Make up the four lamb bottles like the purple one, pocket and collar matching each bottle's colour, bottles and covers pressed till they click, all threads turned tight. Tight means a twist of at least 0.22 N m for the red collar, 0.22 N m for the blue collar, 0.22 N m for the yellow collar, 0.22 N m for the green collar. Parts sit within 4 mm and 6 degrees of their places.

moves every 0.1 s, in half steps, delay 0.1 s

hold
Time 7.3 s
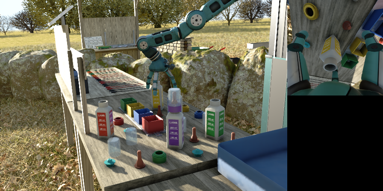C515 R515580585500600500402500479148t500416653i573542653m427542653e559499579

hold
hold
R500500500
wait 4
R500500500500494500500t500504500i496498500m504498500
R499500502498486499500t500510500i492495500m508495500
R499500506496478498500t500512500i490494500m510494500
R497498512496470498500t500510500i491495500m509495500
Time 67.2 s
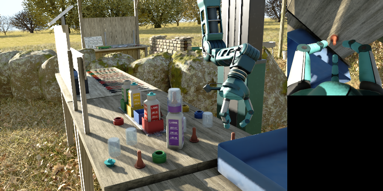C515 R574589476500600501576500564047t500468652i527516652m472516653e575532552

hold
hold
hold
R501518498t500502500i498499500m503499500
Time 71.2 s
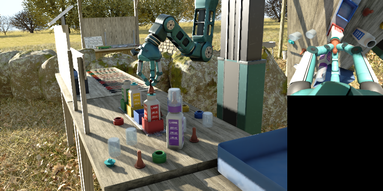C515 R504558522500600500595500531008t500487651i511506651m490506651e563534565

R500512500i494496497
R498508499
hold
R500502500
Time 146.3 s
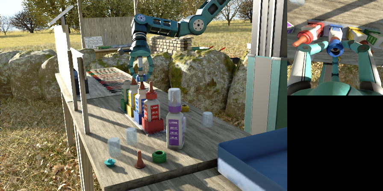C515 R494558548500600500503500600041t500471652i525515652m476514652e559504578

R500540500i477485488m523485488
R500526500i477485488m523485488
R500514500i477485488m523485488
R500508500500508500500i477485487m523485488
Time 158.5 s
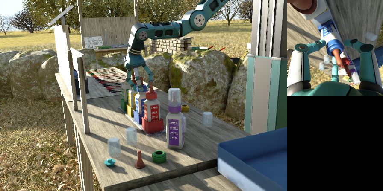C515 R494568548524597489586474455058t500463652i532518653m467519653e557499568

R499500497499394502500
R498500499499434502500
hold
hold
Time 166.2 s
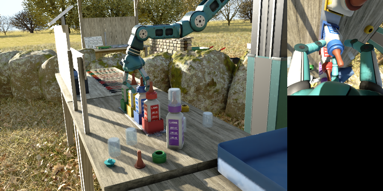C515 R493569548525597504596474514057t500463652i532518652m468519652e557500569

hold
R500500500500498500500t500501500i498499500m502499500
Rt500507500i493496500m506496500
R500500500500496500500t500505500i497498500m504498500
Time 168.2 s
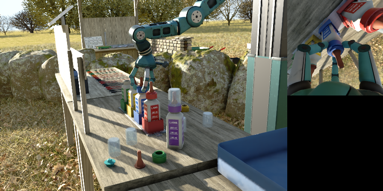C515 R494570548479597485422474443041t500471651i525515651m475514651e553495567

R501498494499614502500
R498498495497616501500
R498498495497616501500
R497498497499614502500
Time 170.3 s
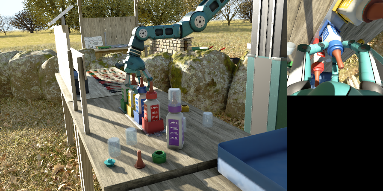C515 R493570548522597512584475547041t500471650i526515651m475514651e557500570

R500498500501506498500t500499500i501500500m499500500
R500498500502498501500
R501500498502468501500t500499500i501501500m499501500
R503500499501434498500t500498500i501501500m499501500
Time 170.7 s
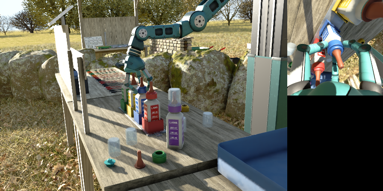C515 R493570548522597512585474546046t500469651i527516652m473516652e557500569

R504500500501408498500t500497500i502501500m498501500
R505500498501392498500
R505500498498386499500i502501500m498501500
R503500499498384499500t500499500i502501500m498501500
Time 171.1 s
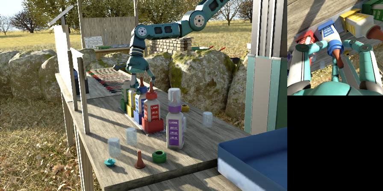C515 R494570548511596525540473588050t500467651i529517652m471517652e556499569

R504500502500384500500t500498501i502501500m498501500
R504498502500384500500t500497501i502501500
R503500503501386498500m498501500
R501500503501394498500t500498501m499501501
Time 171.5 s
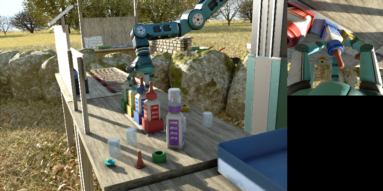C515 R494570548491596525467473591054t500465651i531518652m469518652e555498569

R500500500498434499500
R501498498498478499500
hold
R500500500
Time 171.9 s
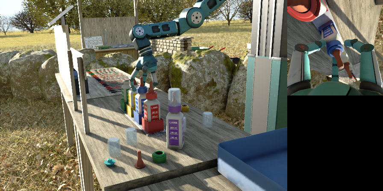C515 R494570548479597514420474554058t500463653i532518652m468519653e554496569

Rt500503500i498499500m503498500
R500500500500498500500t500509500i493496500m508496500
R500500500500496500500t500503499i497498499m504498499
R499500502502496501500t500512496i486492495m515491494
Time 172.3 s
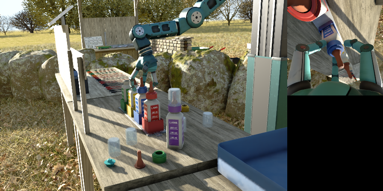C515 R494570547479597514420474554052t500466653i530517652m471517653e554496569

R500500500500502500500t500501500i498499501m501500500
R499500497500530500500t500503500i497498500m504498499
R496498498500564500500t500513496i484491494m518490493
R496500498500592500500t500524490i472484484m530482483
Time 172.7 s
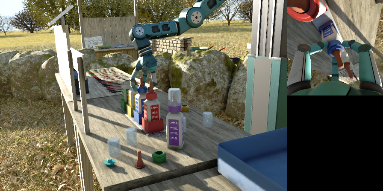C515 R494570548480597516424474560046t500469652i527515652m473516652e554496569

R496500498500608500500t500526487i468482480m533481479
R496500500501614503500t500525488i469482481
R496498500501616503500m532481480
R495498502499618502500
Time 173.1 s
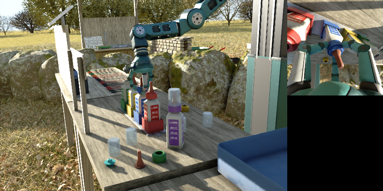C515 R494570547497596526487474596041t500471651i525515651m475515652e555498569

R497498503499618502500
R497498503502620501500
R497500501502614501500
R501500503502574501500
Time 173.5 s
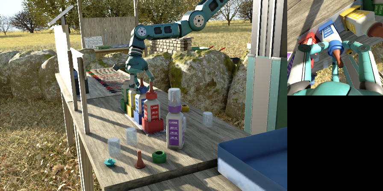C515 R493570547518597519564474572041t500472650i525515651m474515652e556499570

Rt500522491i470483482
Rt500521491i469483482m536480477
hold
Rt500516494i476487488m528484485
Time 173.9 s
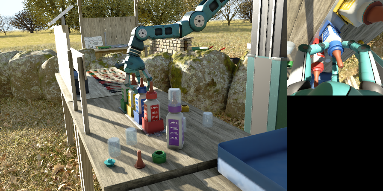C515 R493570548522597513583475550041t500473650i525514651m473516653e557500570

R504498500t500506498i491495497m510494496
R504496500t500499500i500500501m499500500
R503496499t500499500i501500500m499501500
R503492499t500499500i501500500m498501500
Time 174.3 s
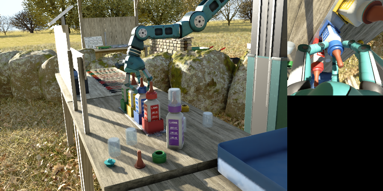C515 R493570548522597513583474549045t500471651i526515652m472516653e557500570

R503478499t500499500i501500499m498501500
R502460501t500495500i504502499m495503500
R500434500500492500500t500492501i506503500m495503500
R498414499499484502500t500492501
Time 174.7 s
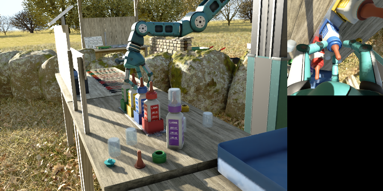C515 R493563548522597513584474548052t500467651i529517651m469518653e558501570

R496414494499474502500t500496501
R497426486499468502500i502501501
R503442473497466503500
R511460461497464503500
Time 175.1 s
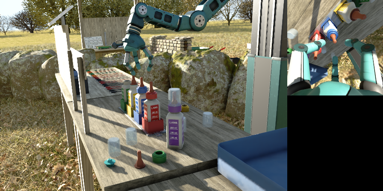C515 R493546545517597516572477565061t500461652i534519652m466520653e557500569

R523478442495466502500t500499500
R536492428494470504500
R546508420494478504500
R551520413495484502500
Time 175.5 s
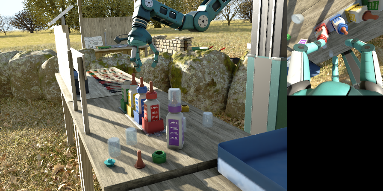C515 R499542532510598516555482581062t500461652i534520653m466520653e559500564

R554526412495492502500
R554528417
R552528420497502503500
R550528426497504503500
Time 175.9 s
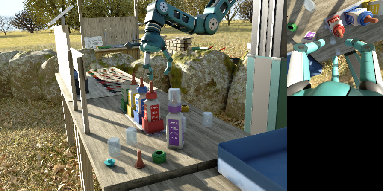C515 R510547513508599513551485585062t500460652i534520653m466520653e567504557

R540522443497504501500
R528514462498504499500
R512508481
R502502495
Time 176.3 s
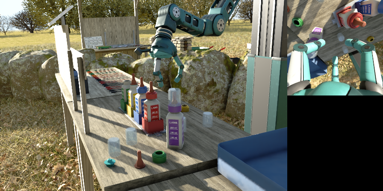C515 R518552502507599512554486583062t500460652i534520653m466520653e572505552

hold
hold
B503500500
B511500500
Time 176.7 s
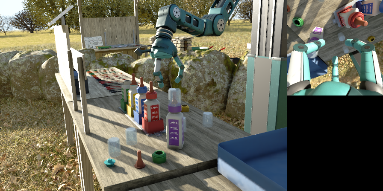C515 R518552501507599512554486583062t500460652i534520653m466520653e573505551

B523500500
R494504499500500500500 B535500501
B546500501
B554500501
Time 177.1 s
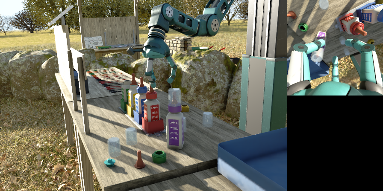C515 R508551498507599511554487583062t500460652i534520653m466520653e564505548

B560500501
B562500501
B563500501
B562500501
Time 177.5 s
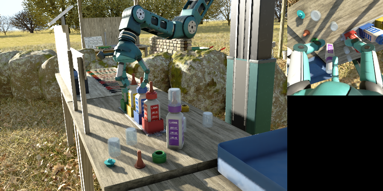C515 R482552487507599512553486583062t500460652i534520653m466520653e540505539

B558500501
B551500501
B543500500
B532500500
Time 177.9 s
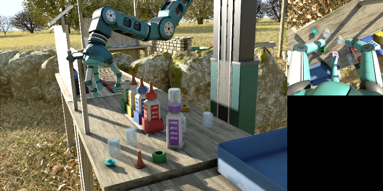C515 R459553478507599512553486584062t500460652i534520653m466520653e517505529

B521500500
B509500500
hold
hold
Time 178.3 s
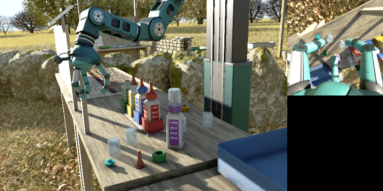C515 R452552475507599512553486584062t500460652i534520653m466520653e507505525

hold
hold
hold
R496502498
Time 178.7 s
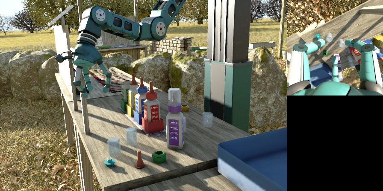C515 R453552475507599512553487584062t500460652i534520653m466520653e508505526

hold
hold
hold
R500506500e500506500
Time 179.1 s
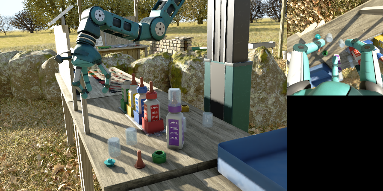C515 R453552475507599512553487584062t500460652i534520653m466520653e507505526

R498520499e500520500
R500536500e500536500
R500546500e500542500
R500554500e502544501
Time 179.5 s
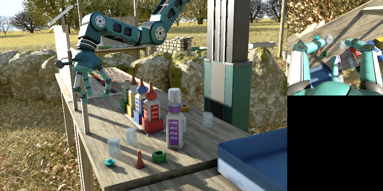C515 R453558475507599512553486584062t500460652i534520653m466520653e507509526

R500548500e500542500
R502542501e500542500
R500538500e500542500
R500540500e500542500
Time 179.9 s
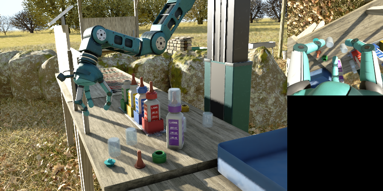C515 R453568475507599512553486584062t500460652i534520653m466520653e508519526

R500540500e500540500
R500540500e500540500
R500540500e500540500
R500532500e500540500
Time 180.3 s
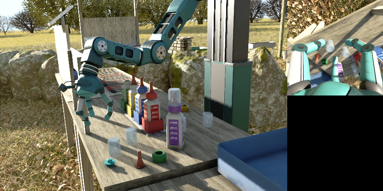C515 R453578475507599512553486584062t500460652i534520653m466520653e508528526

R500520500e498532499
hold
hold
hold
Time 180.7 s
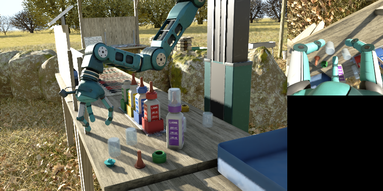C515 R453581475507599512553486584062t500460652i534520653m466520653e507534526

hold
R505506489497498501500t500501500i498499500m502499500
R511510474497496503500t500505500i496497500m504497500
R523518458494494504500
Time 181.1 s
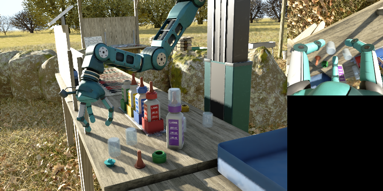C515 R453582473506599510552488584061t500461652i533519653m467519653e508534525

R531526444491492505500t500502500i496498499m504498499
R537534435491490505500t500510497i486492495m515492495
R538538434491490505500t500501500i499500500m501500500
R535544441491492505500
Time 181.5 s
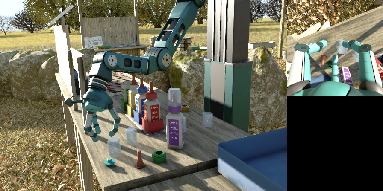C515 R460588461502600505547494588040t500469651i524514650m476514651e512535522

R530548452492494503500m493504502
R518542469495496502500i503502501
R508532486
R502518496
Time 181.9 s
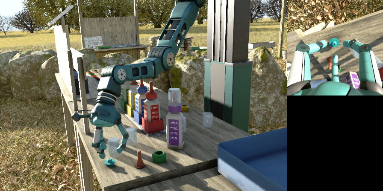C515 R466597451500600501544499590051t500466652i529517652m471517652e515534518

hold
hold
hold
R500516500t500502500i497499500m502499500
R500532500t500504500i496497500m504497500
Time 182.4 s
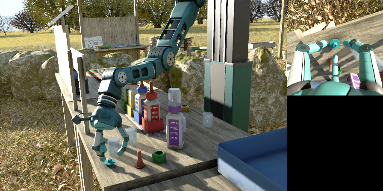C515 R466599451500600501544499590051t500466652i529517653m470517652e515533517

R500532500t500504500
R500524500t500504500i496497500m504498500
Rt500504500i496497500m504497500
R502502501t500504500i496497500m504498500
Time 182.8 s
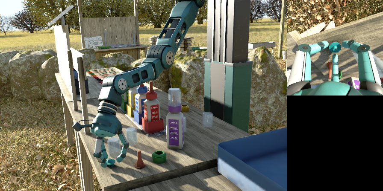C515 R466605451500600501544499590042t500470652i525514653m474515652e514532516

Rt500504500i495497500m504497500
Rt500504500i495497500m504497500
Rt500504500i498499500m504497500
Rt500503499i495497498m505497498
